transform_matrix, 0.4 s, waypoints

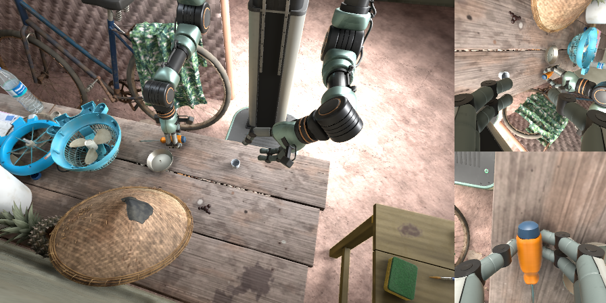R 401 -251 722, 0 -1 -100, 98 22 0, 23, tips 0 -21 145, 12 19 146, -12 19 146. L 484 58 906, 0 -70 -71, 0 -71 70, 45, tips 0 32 146, 12 -30 147, -12 -30 147. Camera 856 131 1497, -49 -21 -85, -28 96 -7
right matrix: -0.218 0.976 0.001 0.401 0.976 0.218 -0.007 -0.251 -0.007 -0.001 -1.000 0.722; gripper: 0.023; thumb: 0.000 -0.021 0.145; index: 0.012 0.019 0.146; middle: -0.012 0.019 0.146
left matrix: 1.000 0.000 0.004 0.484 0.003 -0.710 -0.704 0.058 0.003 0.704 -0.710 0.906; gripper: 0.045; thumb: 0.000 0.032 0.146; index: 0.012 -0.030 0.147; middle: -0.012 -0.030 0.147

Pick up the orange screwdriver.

right matrix: -0.218 0.976 0.001 0.401 0.976 0.218 -0.007 -0.251 -0.007 0.000 -1.000 0.722; gripper: 0.008; thumb: 0.000 0.011 0.128; index: 0.012 -0.006 0.135; middle: -0.012 -0.006 0.135
